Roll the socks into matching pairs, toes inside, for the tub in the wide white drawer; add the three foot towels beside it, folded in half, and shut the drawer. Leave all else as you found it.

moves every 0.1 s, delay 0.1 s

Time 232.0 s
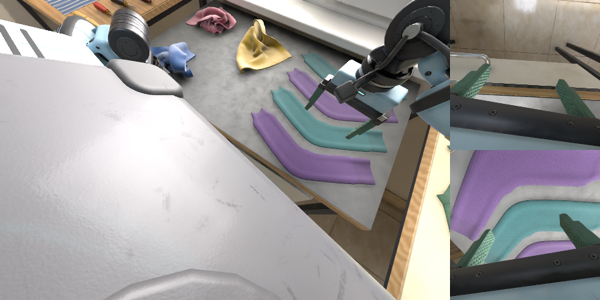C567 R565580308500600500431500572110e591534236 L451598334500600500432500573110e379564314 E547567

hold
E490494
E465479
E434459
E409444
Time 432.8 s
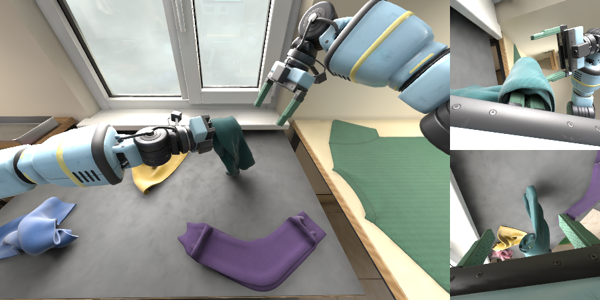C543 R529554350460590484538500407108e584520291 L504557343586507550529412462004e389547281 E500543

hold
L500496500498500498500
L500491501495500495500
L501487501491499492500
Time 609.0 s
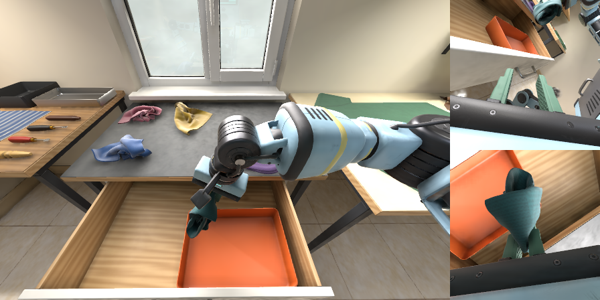C543 R488591301470595502408471526011e581538294 L423609244584517552551441437040e353529208 E500543

R499520496503493507500 L491482505512506505500
R499520496502493506500 L494484506512506505500
R499521497502493507500 L496485506512506505500
R499521497503493507500 L498487507510503504500
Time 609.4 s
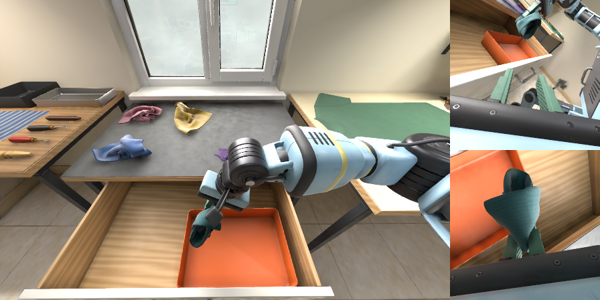C543 R487600299461592502409461516011e586546292 L419602246587516547549459423040e354521206 E500543

R500521497503493507500 L500489510509499504500
R499521498502493507500 L502490515509497504500
R500522499502493507500 L503490519508497504500
R500522499502494507500 L504491524508497504500
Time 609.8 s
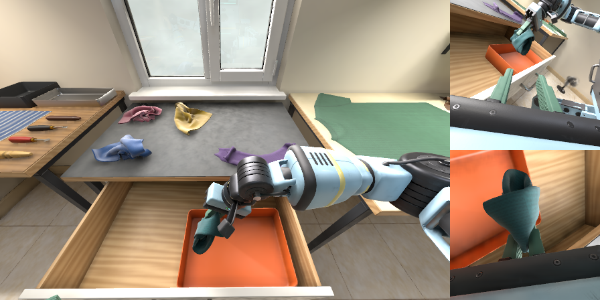C543 R487611298450587500413450504011e591557289 L420596253585515550552474419040e355517204 E500543

R500522499502497507500 L505491528508497504500
R500522500501498507500 L506491532508497504500e499508496
R501523500500499507500 L508491535508496503500
R501523500500500507500 L509492537508496503500
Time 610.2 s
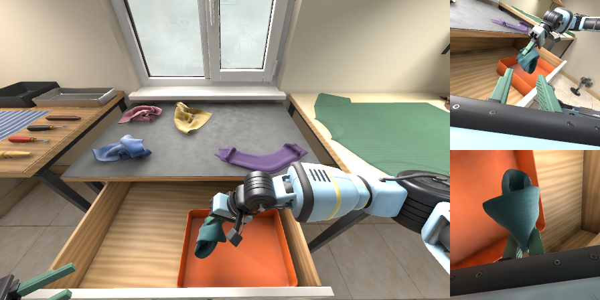C543 R487621298442581499419442500011e595565285 L423592267582513556557488419040e355520203 E500543

R500521500501500506500e506513492 L510493538508497504500
R500517500501500505500 L511494539508497504500
R501512500500500504500 L511495538507496504500
R501506500 L508497525504497503500
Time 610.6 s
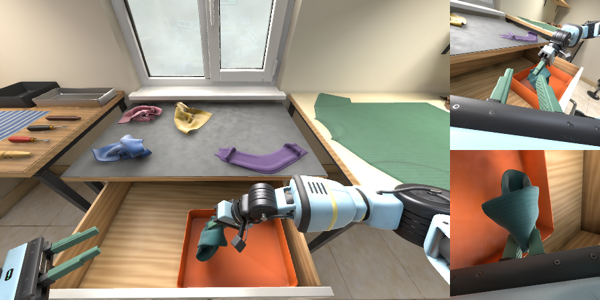C543 R487628298436577500423436500011e596569282 L427589282579511560561499421040e353526205 E500543

L503498509502499501500
hold
hold
hold
hold
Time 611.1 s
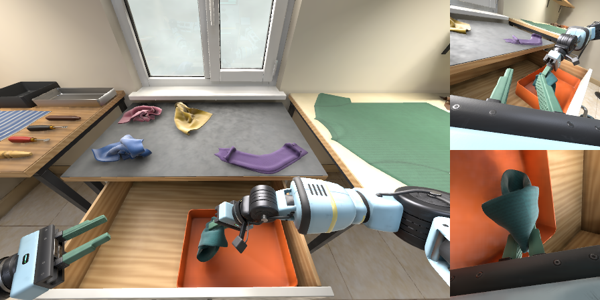C543 R488629298436577500423436501011e597570281 L428588286578510562562502422040e353530207 E500543

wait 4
R499502501
R498504501501499502500
R498505501501499503500
R499505501500500503500
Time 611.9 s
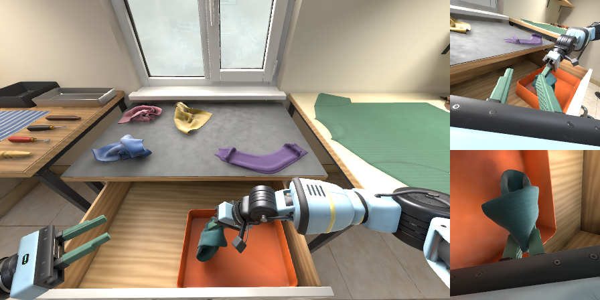C543 R487630298434575500425434500011e596571281 L428589286578510562562502422040e353530207 E500543

R499505501500500503500
R499505501
R499505501500500502500
R498505501500499503500
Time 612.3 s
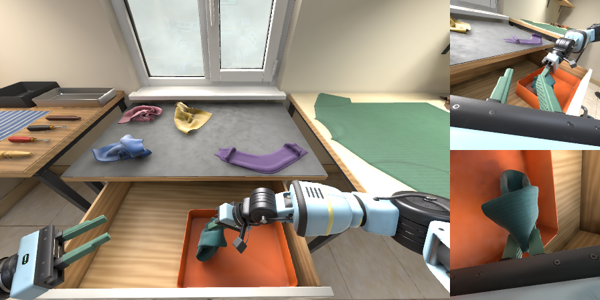C543 R486633299432574500426432500011e597573280 L428589286578510562562502422040e353530207 E500543

R499505501500499503500
R500505501501500503500
R500505500501500503500
R500505500
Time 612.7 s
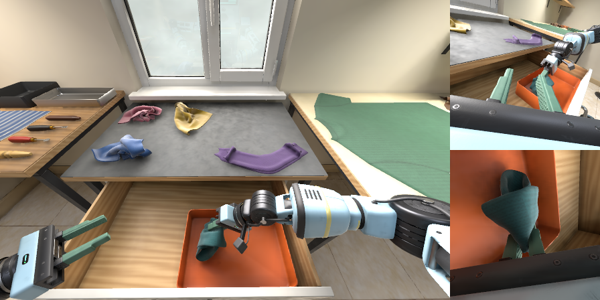C543 R486635299430571500429430500011e597575279 L428589286578510562562502422040e353530207 E500543

R500505501500500502500
R500505501
R501506500
R501505500
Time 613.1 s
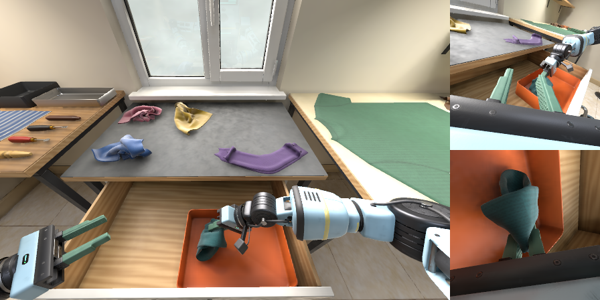C543 R486637299429570500430429500011e597576278 L428589286578510562562502422040e353530207 E500543

R501505500
R501505500
R502505500
R503505500
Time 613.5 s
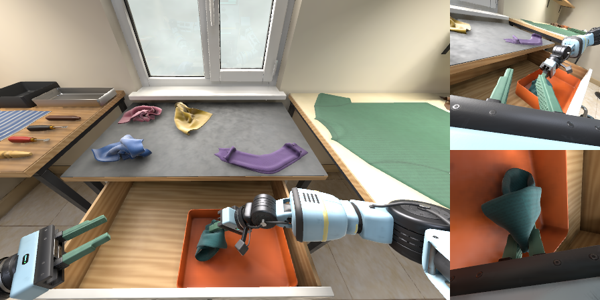C543 R487639299428570500430428500011e597577278 L428589286578510562562502422040e353530207 E500543

R503505500
R503505500
R503505499
R503505499
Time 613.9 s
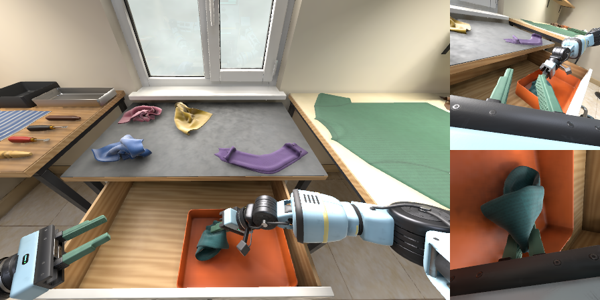C543 R488641299428570500430428500011e597578277 L428589286578510562562502422040e353530207 E500543

R503505500
R503505500
R502504499
hold
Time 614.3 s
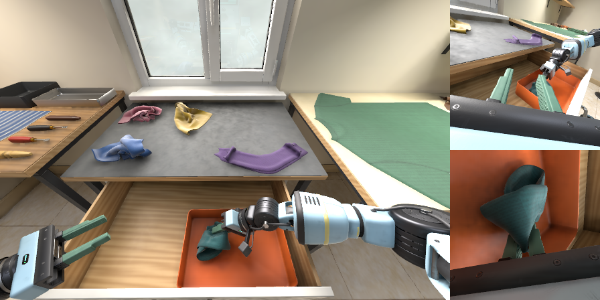C543 R489643299428569500431428500011e598579276 L428589286578510562562502422040e353530207 E500543

R501501500
hold
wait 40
R499500500500499500510
R497498500500499500519
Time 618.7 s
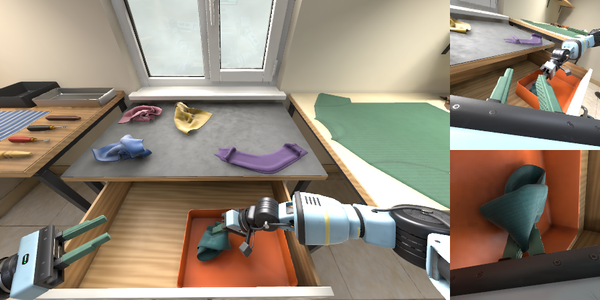C543 R490643299428569500431428499021e598579276 L428588286578510562562502422040e353530207 E500543

R496497500
R496496500500500500512
R495495501
R496496500500500500513
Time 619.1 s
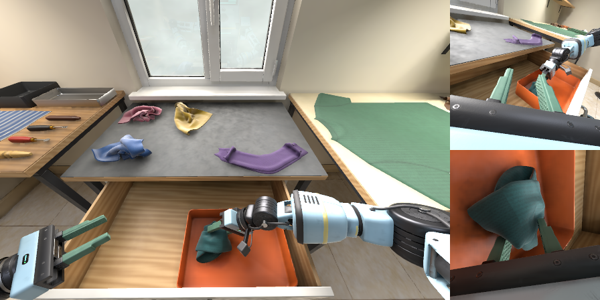C543 R488642299428569499431428499042e597578277 L428588286578510562562502422040e353530207 E500543

R495494500
R496497500
R497497500
R499499500
